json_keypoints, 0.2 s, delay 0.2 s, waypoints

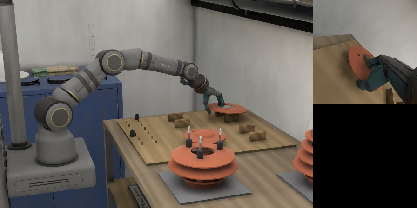R 692 136 52, 9 1 -100, 99 8 9, 23, tips 13 20 103, 20 59 105, 5 53 104. Base. Camera -35 -1578 628, 26 92 -28, 96 -28 -1
{"arm": {"points": [681.5, 134.8, 171.2, 670.6, 134.1, 49.7, 713.2, 137.4, 53.5], "thumb": [12.8, 20.5, 103.2], "index": [19.8, 59.5, 104.5], "middle": [5.4, 52.5, 103.9]}, "base": [0.0, 0.0, 0.000]}

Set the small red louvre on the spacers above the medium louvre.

{"arm": {"points": [634.6, 44.2, 211.2, 630.6, 44.1, 90.4, 659.2, 46.3, 92.9], "thumb": [13.7, 37.0, 99.3], "index": [18.8, 50.0, 102.6], "middle": [5.4, 46.0, 101.9]}, "base": [-0.1, -0.6, 0.000]}
